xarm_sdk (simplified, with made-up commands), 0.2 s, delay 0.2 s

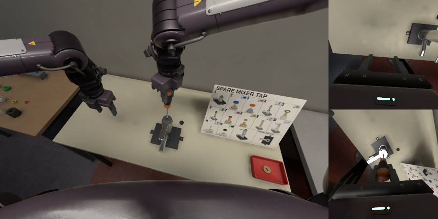R 445 -13 361, 0 0 -100, 77 -64 0, 29. L 441 248 272, 0 0 -100, -25 -97 0, 60. Base. Head 0 55. Camera 128 2 735, 57 0 -82, 0 -100 0
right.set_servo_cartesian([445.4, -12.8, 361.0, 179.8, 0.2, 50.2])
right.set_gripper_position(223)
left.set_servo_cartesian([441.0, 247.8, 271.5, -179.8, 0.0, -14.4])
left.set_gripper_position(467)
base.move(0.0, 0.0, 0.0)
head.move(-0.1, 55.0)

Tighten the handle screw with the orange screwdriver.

right.set_servo_cartesian([445.6, -12.3, 358.4, 179.8, 0.0, -3.6])
right.set_gripper_position(0)
left.set_servo_cartesian([441.1, 247.7, 271.8, -179.8, -0.1, -14.4])
base.move(0.0, 0.1, 0.0)
